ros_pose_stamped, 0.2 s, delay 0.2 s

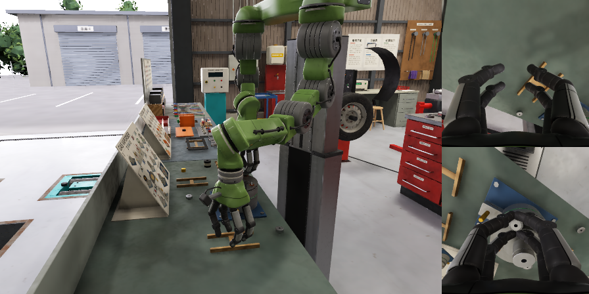R 256 46 121, 0 0 -100, -21 98 0, 0, tips 19 -6 146, 18 4 146, -18 6 145, -18 -5 145. L 514 354 100, -1 0 -100, 18 -98 0, 37, tips 19 27 146, 18 -26 147, -18 -26 147, -18 27 146. Base. Camera 863 918 519, -48 -83 -28, -87 50 -1
right_pose: {position: {x: 0.2560, y: 0.0464, z: 0.1207}, orientation: {x: -0.104, y: 0.995, z: -0.001, w: 0.000}}
right_gripper: {position: 0.0000}
right_thumb: {thumb_x: 0.0189, thumb_y: -0.0062, thumb_z: 0.1463}
right_index: {index_x: 0.0184, index_y: 0.0044, index_z: 0.1459}
right_middle: {middle_x: -0.0184, middle_y: 0.0063, middle_z: 0.1454}
right_ring: {ring_x: -0.0184, ring_y: -0.0047, ring_z: 0.1449}
left_pose: {position: {x: 0.5139, y: 0.3545, z: 0.0998}, orientation: {x: 0.996, y: 0.089, z: -0.003, w: 0.001}}
left_gripper: {position: 0.0372}
left_thumb: {thumb_x: 0.0186, thumb_y: 0.0270, thumb_z: 0.1464}
left_index: {index_x: 0.0184, index_y: -0.0263, index_z: 0.1467}
left_middle: {middle_x: -0.0184, middle_y: -0.0265, middle_z: 0.1465}
left_ring: {ring_x: -0.0184, ring_y: 0.0267, ring_z: 0.1463}
base: {forward: 0.0000, left: 0.0000, turn_left: 0.000}

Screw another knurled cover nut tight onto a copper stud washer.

right_pose: {position: {x: 0.2561, y: 0.0473, z: 0.1205}, orientation: {x: 0.366, y: 0.931, z: -0.002, w: 0.000}}
right_thumb: {thumb_x: 0.0179, thumb_y: 0.0068, thumb_z: 0.1393}
right_index: {index_x: 0.0184, index_y: -0.0135, index_z: 0.1367}
right_middle: {middle_x: -0.0184, middle_y: -0.0100, middle_z: 0.1364}
right_ring: {ring_x: -0.0184, ring_y: 0.0113, ring_z: 0.1369}
left_pose: {position: {x: 0.5140, y: 0.3545, z: 0.0997}, orientation: {x: 0.996, y: 0.089, z: -0.003, w: 0.001}}
left_gripper: {position: 0.0375}
left_thumb: {thumb_x: 0.0187, thumb_y: 0.0268, thumb_z: 0.1464}
left_index: {index_x: 0.0184, index_y: -0.0269, index_z: 0.1465}
left_middle: {middle_x: -0.0184, middle_y: -0.0266, middle_z: 0.1465}
left_ring: {ring_x: -0.0184, ring_y: 0.0268, ring_z: 0.1462}
base: {forward: -0.0001, left: -0.0001, turn_left: 0.000}
